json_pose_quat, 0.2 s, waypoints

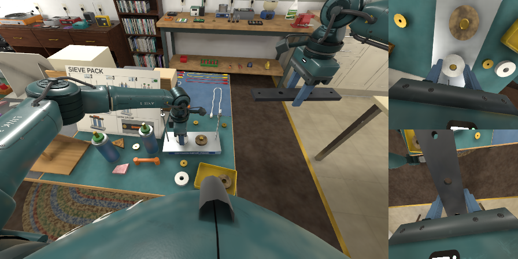R 507 -246 1104, 0 -1 -100, 99 11 0, 47. L 510 101 860, 1 1 -100, -99 -11 -1, 49. Base. Head 6 49. Camera 107 8 1379, 66 7 -75, 10 -99 0
{"right": {"position": [0.507, -0.246, 1.104], "rotation": [0.003, 0.666, 0.746, -0.001], "gripper": 0.047}, "left": {"position": [0.510, 0.101, 0.860], "rotation": [0.007, -0.745, 0.667, -0.001], "gripper": 0.049}, "base": [0.000, 0.000, 0.000], "head": [0.101, 0.852]}

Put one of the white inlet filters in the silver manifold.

{"right": {"position": [0.507, -0.246, 1.105], "gripper": 0.036}, "left": {"position": [0.509, 0.101, 0.855], "gripper": 0.039}}
